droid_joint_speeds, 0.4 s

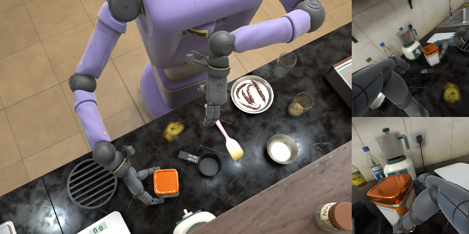R joints 45 49 -20 81 -96 46 -148, 663 -355 62, 23 78 -58, 96 -27 1, 83, tips 17 -10 104, 26 92 106, 7 92 106. L joints 112 0 -84 92 -115 80 -92, 509 -134 200, -3 -22 -97, -98 18 -1, 83, tips 17 17 101, 26 -98 103, 7 -98 103. Torso joints 231. Camera 817 -328 1054, -33 11 -94, 36 93 -2

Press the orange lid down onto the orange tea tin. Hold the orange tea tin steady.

[-0.04, 0.15, 0.23, -0.09, 0.24, 0.22, -0.22, 0.00, -0.001, 0.006, 0.005, 0.000, -0.006, 0.002, 0.000, 0.000, 0.000, 0.00, 0.00, 0.00, 0.00, 0.00, 0.00, 0.00, 0.00, 0.000, 0.000, 0.000, 0.000, 0.000, 0.000, 0.000, 0.000, 0.000, 0.002]
